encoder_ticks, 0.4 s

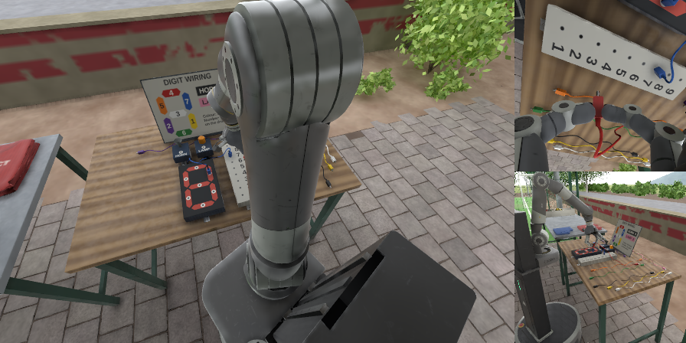R joints 35 4 14 127 -30 53 -21, 426 -200 972, 2 -20 -98, 100 -5 3, 7, tips 0 -18 158, 30 126 155, 0 12 160, -30 124 157. Torso joints 699. Base. Head -40 53. Camera -4 109 1560, 46 -39 -80, -65 -76 0
2452,2091,2208,3491,1706,2648,1804,7,0,-18,158,30,126,155,0,12,160,-30,124,157,699,0,0,2048,1587,2650

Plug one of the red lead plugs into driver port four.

2286,2192,2237,3497,1357,2722,2281,0,0,6,141,30,126,155,0,-24,131,-30,125,157,699,0,0,2048,1588,2650
